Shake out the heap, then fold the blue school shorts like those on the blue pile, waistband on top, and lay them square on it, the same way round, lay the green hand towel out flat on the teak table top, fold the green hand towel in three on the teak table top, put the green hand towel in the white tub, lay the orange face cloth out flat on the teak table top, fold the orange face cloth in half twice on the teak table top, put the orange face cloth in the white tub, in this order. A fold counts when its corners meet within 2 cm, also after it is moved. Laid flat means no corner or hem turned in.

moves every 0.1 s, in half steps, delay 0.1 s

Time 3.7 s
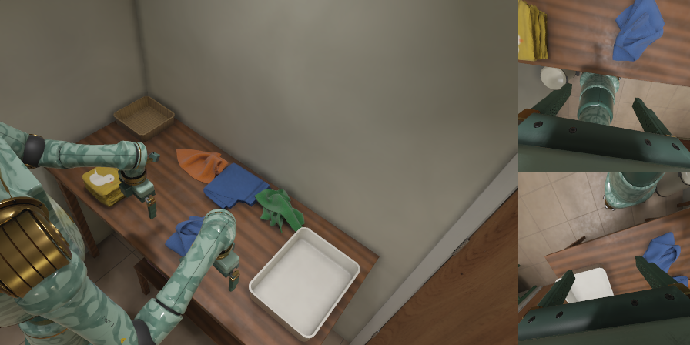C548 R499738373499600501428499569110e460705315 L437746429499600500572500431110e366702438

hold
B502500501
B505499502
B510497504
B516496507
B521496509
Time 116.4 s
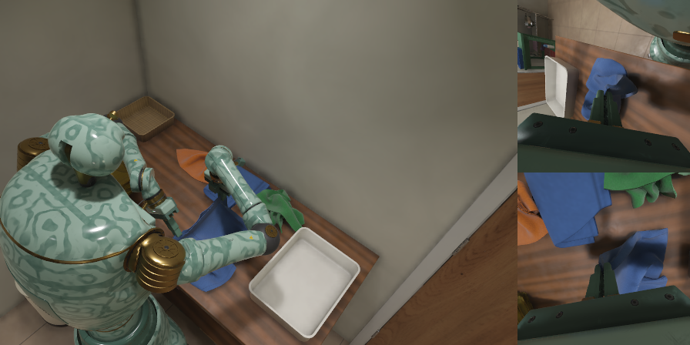C548 R495776464507599508579500438004e529734399 L463775422550577461439564547003e394735503

R451542536e455538535 L451544536
R451542536 L451542536502500502500
R453540535504500499500 L453542535
R455538535504500497500 L455540535501500504500
R454538533504500497500 L456538533
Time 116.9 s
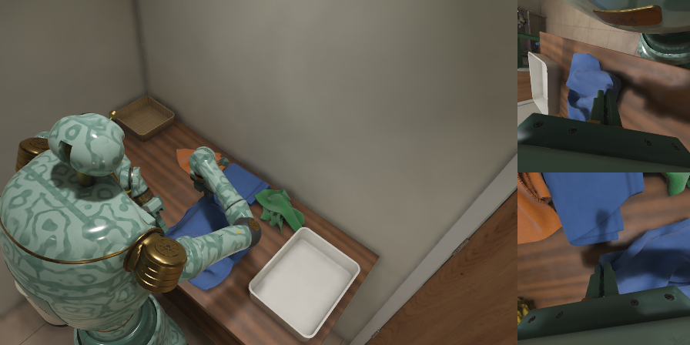C548 R482787474508599510579499438004e516742408 L450787432549578462438562548003e373738505

R456536533504500499500 L456538533
R458536531 L458536533
R460534530504500501500 L460534530
R460532530506498501500 L460534530
R462530528 L462530528502500500500
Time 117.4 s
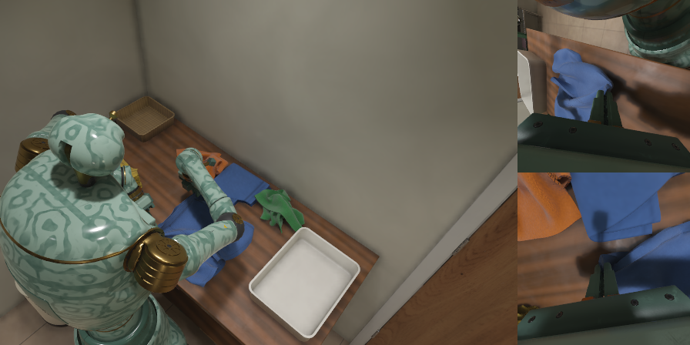C548 R471797483508599513579502439004e504747414 L439797441548579462438562548003e356736504

R464526528504500499500 L463528526
R465524525506500499500 L465526525
R467522523506500501500 L467524525
R469520523507500503500 L469520523
R471518523507500503500 L471518523
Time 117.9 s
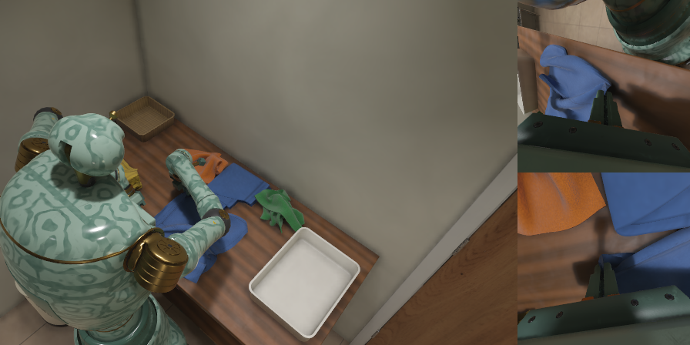C548 R462804491507598517579505439004e494749419 L430804448549579462438562549003e345732503

R475514520506500501500 L475516520
R484508513 L483510511
R494502503 L494502503
hold
hold
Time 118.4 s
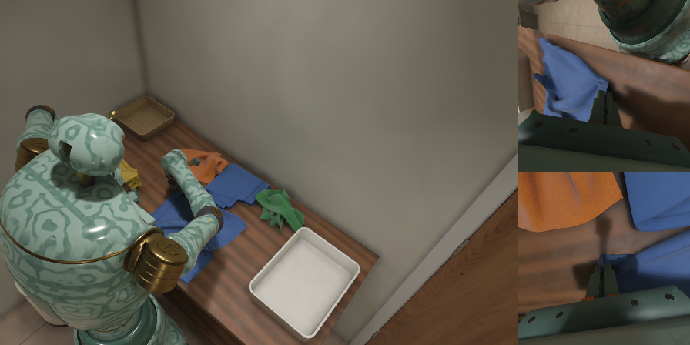C548 R458806493507598519579507439004e490749420 L426806451549579462438562549003e342730502

hold
hold
R500502500500500500532 L500500500500500500513
R500506500
hold
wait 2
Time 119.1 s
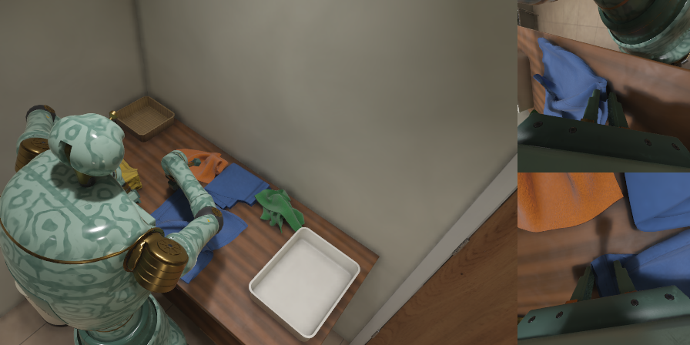C548 R458807494507598519579507439036e490749420 L426806451548579462438562549016e342730502

hold
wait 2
R498478500500500500504 L493486505505500505505
R496458503500500500509 L488474512508500511510
R494450503 L488470514510500515500
R498450502 L492472511513500516504
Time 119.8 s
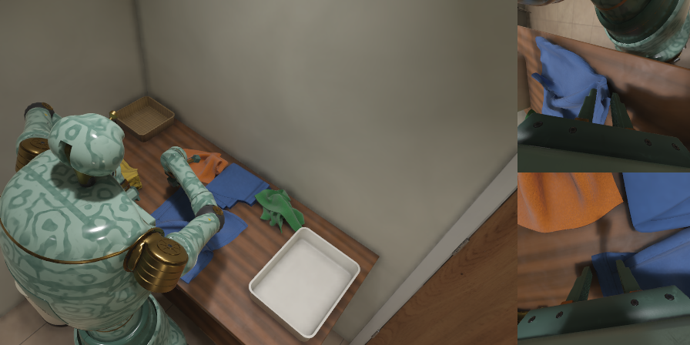C548 R457800494507598519579507439045e491747421 L424802454543584466434555552026e342727503

R506454497498508502500 L500472510508494515500
R512460488499516504500 L505472507504486516503
R523462478497520505500 L511474508504482516500
R538464468497520505503 L516474510504480516504
R550466456497522505500 L522474511503478518500
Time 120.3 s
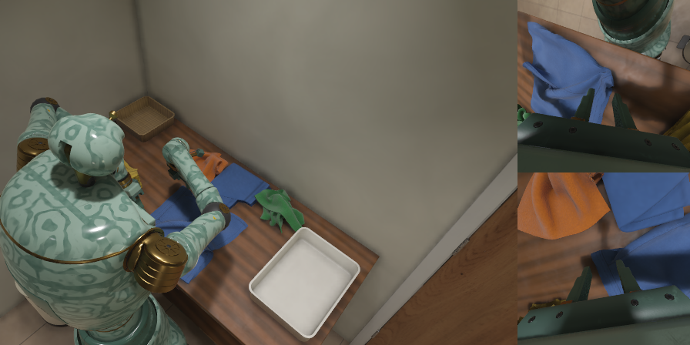C548 R462789490506598517570508429048e498744420 L426795457534591476421541545037e348724506

R561466446495524505500 L526474514503478520505
R570468439495524505500 L529474516505478519500
R573470436495524505500 L529476516505476519504
R573470434495526505500e571484445 L531476516505474519500
R571470435495528507503e564480444 L531474516505474519504
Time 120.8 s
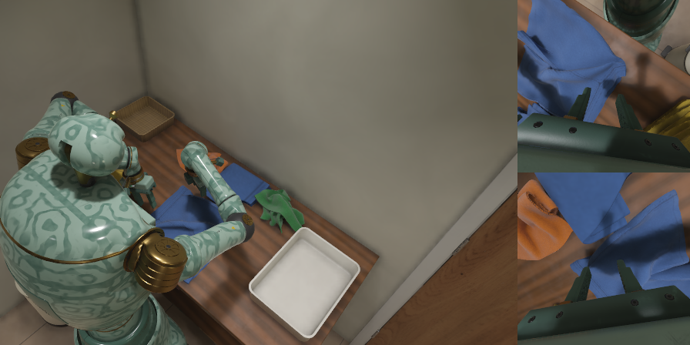C548 R481780474505599512551508415048e517741408 L434788461521597486407524527046e365719511

R560472440495528507500e557476451 L528472514505474519500
R547472450495528505500 L524472513505474518500
R538474458495530505500 L522470513502472512500
R533472463496532503500 L522470511501468508500
R529472463496534503500 L522470509501466506500
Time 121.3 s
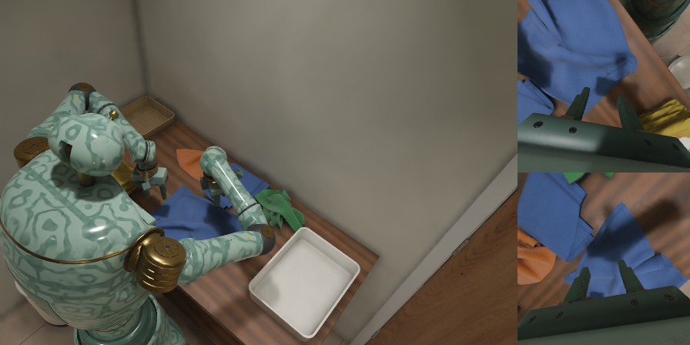C548 R493773460503600508525507403051e530733396 L441780465510599493401510501050e379709512

R527474464496534503500 L520470509501468504500
R523476464496532503500 L520470511501468504500
R521476466496532503500 L518470509501468504500
R519476467496532503500 L517470508501468506500
R518478469498530502500 L517472508501470506500
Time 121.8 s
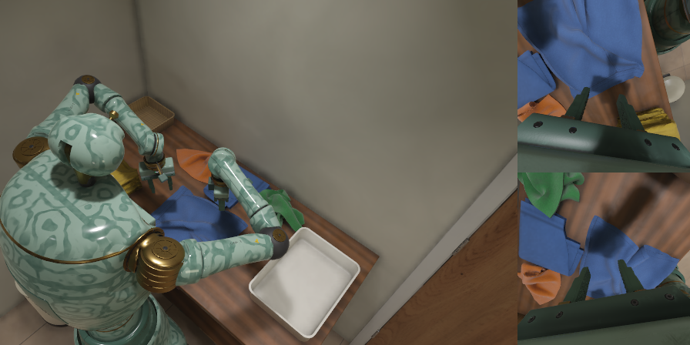C548 R499766451502600505494505400051e537724389 L446772467507600497405506470050e385701511

R514480472498530502500 L515472508501472504500
R510482472496528503500 L515474508501472504500
R506484475496526503500 L513474506501472504500
R507484477498526502500e508486483 L513476506501474504500
R503486479498526500500 L511476504501476504500
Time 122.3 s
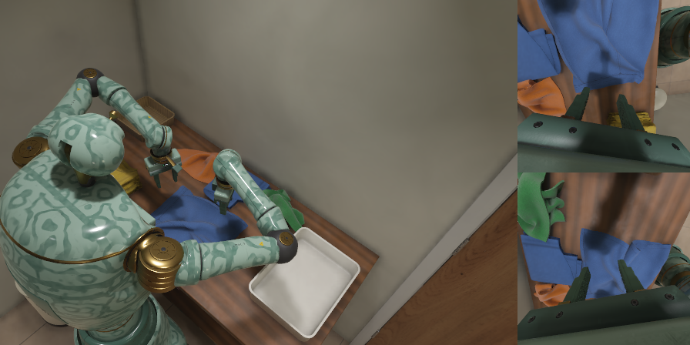C548 R502762444501600502468503405051e541718382 L450765469503600499416502446050e390693509

R501488482498524500500 L509478505501476504500
R498490486498520502500 L509480503500478502500
R496490486498520502500 L509482503500480502500
R496492488498518502500 L506484501500482502500
R495494491498516500500 L504484501500484502500
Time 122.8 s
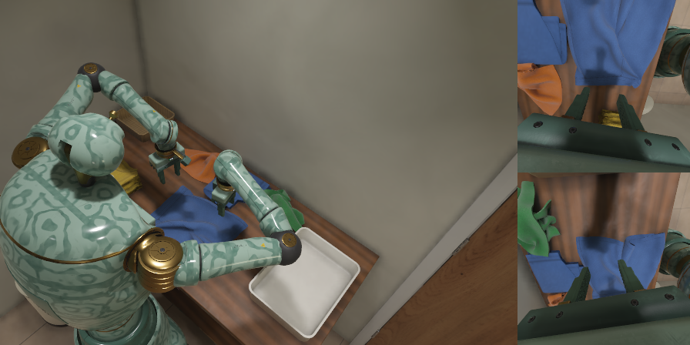C548 R502759440500600501449501414051e542714380 L453760470501600499429500430050e392687508

R497496494
R497496496500502500500
R500498498
hold
L500498500
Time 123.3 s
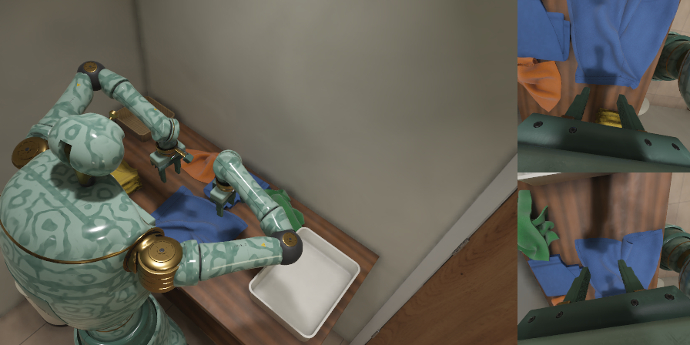C548 R502759439500600500445500416051e542713380 L453759471501600499431500427050e392686507

hold
R505510505500500500497 L501510506500498500500
R514530514500502500500 L500530516
R524548523500504500500 L502548528500496502496
R529560530500504500500 L504558538502494500500
R535568533500506500497 L502566542502494500497
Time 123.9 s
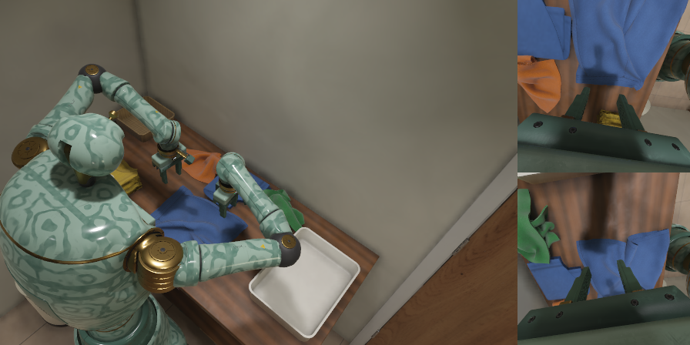C548 R506766443500600500444500417048e541720381 L454766475500600500433500426046e392692509

R538572535500506500500 L503572544500494500500
R538574535502506500500e481556509 L503572544500494500500
R538572535502506500500e479554509 L503570544
R533564529502504500497 L504562538502496500496
R526552526502504500500 L501552532502494500500
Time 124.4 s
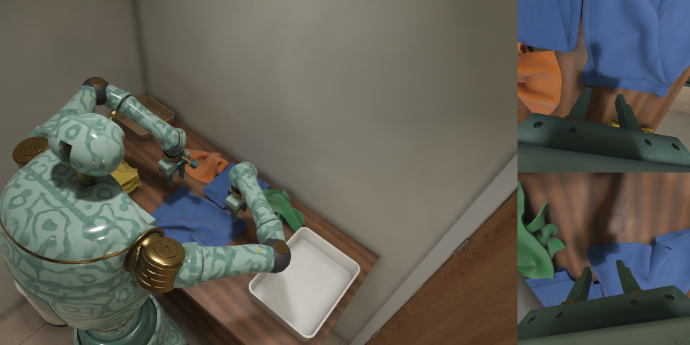C548 R516786453499600500440499420042e536734383 L455786487499600500437499423040e391706510

R519536517 L501536522
R509514509502502498500 L500514510
R502502502 L500502500
hold
R500498498500500500500
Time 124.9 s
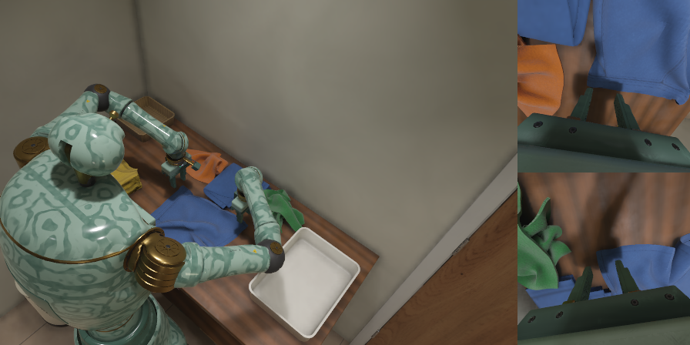C548 R519792456500600500438500421042e534736385 L455792491499600501438500421040e391709510

R500498500
hold
hold
R500518500 L498516498
R500538500 L498536498
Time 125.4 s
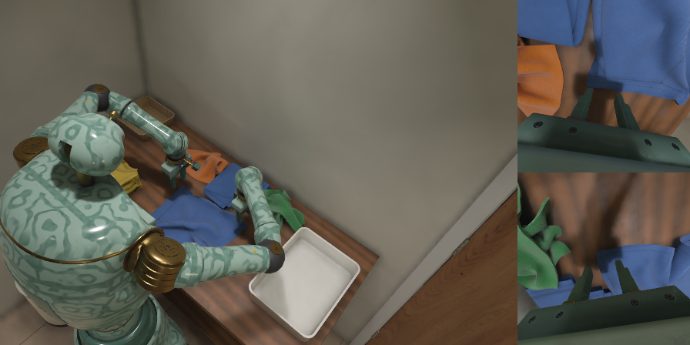C548 R519794456500600500438500421042e534737385 L455794491499600501438500421040e391710510

R498552500 L498550498
R500556500 L498556498
R498552500 L495552497500500498500
R498544500 L495542497
R500524500 L498522500
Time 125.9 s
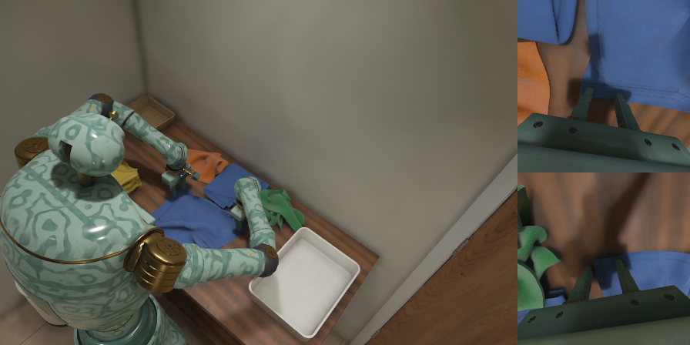C548 R519808456500600500438500421042e530744385 L454807490500600500438500421040e392719509

L500506500
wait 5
L500498500
hold
hold
hold
R500502498 L500500500
L500502500
L500504498
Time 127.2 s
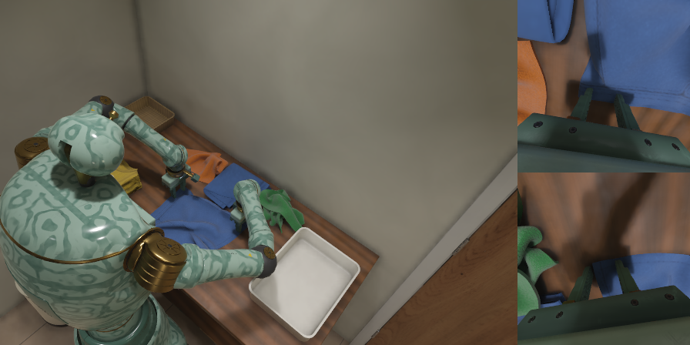C548 R519809456500600500438500421042e530744385 L454808491500600500438500421040e392720508

R500502500500500500491 L500504498500500500490
L500504500
L500504500
R500502500500500500497
L500504500
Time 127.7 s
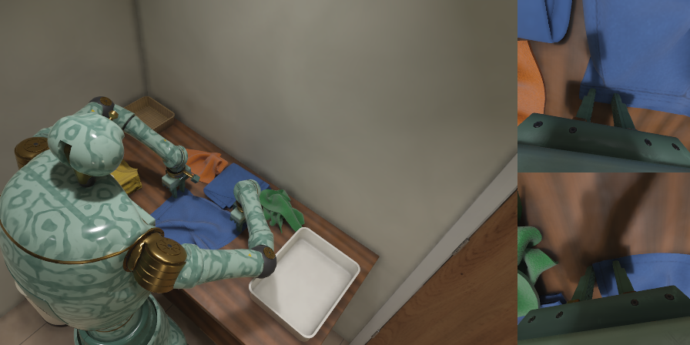C548 R519809456499600500438500422030e530744385 L454809491500600500438500421030e392721508

R500504500
R500504500500500500490 L500502500500500500490
R500502500500500500490 L500502500500500500490
hold
L498504498
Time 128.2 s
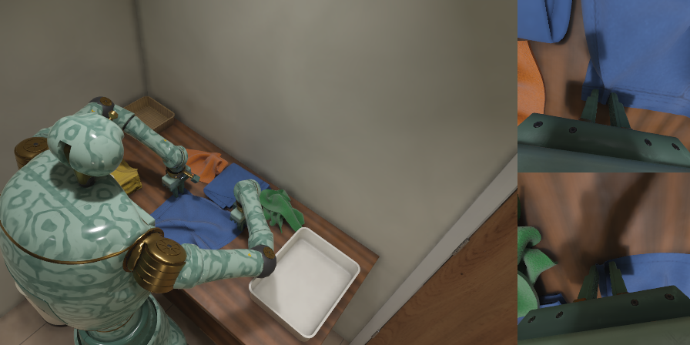C548 R519809456499600500438499422021e530744385 L454810491500600500438500421020e392721508

R500502500502500498490 L498504498500500500490
R500504500502500498490 L500504500500500500490
hold
L500502500
R500502500500500500494 L500504500500500502495
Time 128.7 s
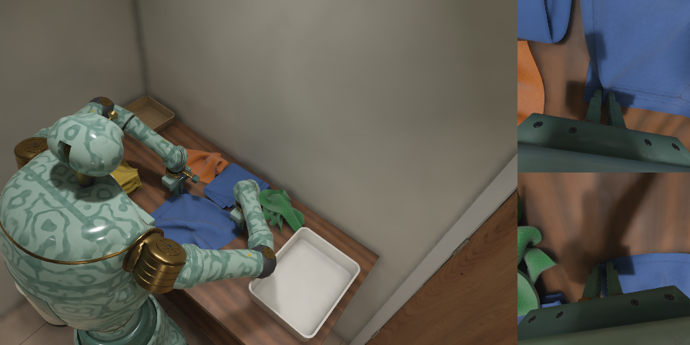C548 R519809456500600500438500422011e530744385 L454809491500600500438500421010e392721508

R500502500500500500494 L500504500500500500495
R500504500 L498502500500500500500
hold
L500504500
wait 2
R500502500
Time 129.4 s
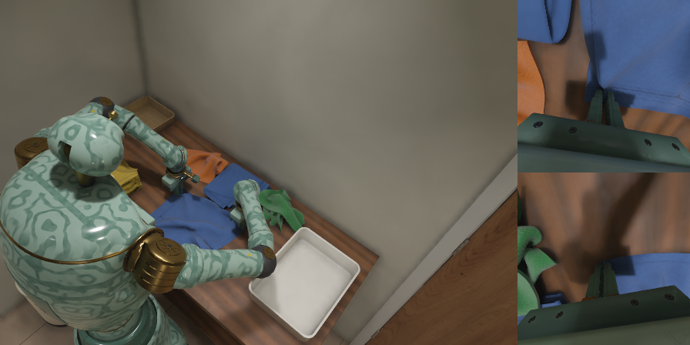C548 R519809456500600500438500422004e530744385 L454810491500600500438500421008e392721508

hold
R500504500
hold
hold
hold
hold
hold
hold
hold
R500502500
hold
R500504500
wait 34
R500488500 L498488500
R500470500 L498472500
R502456500 L500458500
R500450500 L498452498
R500446500 L498450498
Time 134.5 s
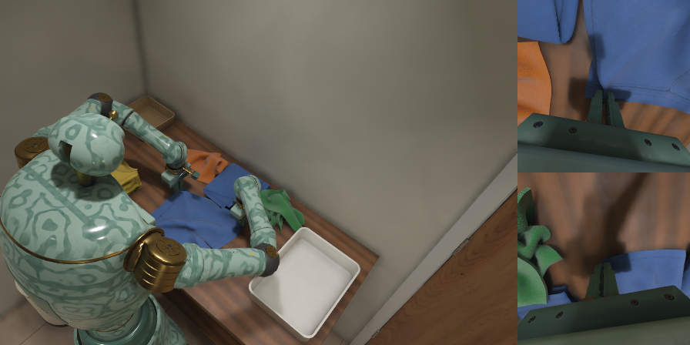C548 R519801456500600500438500422004e532740385 L454802491500600500438500421007e391716509

R498442498 L498448498
R495440497 L497448496
R493438493 L495446495
R490438487 L493446491
R487440484 L492450489
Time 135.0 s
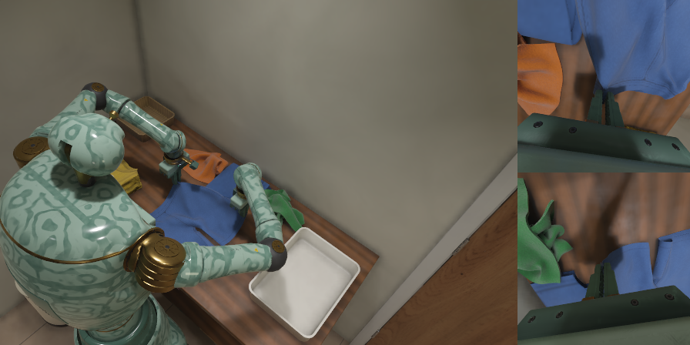C548 R518784455500600500438501422004e536731384 L453787490500600501438500421007e388707511

R485442482 L490454487
R483444480500500502500 L488456488
R483448480 L488460486
R485452478 L490466485
R485460480 L490472487
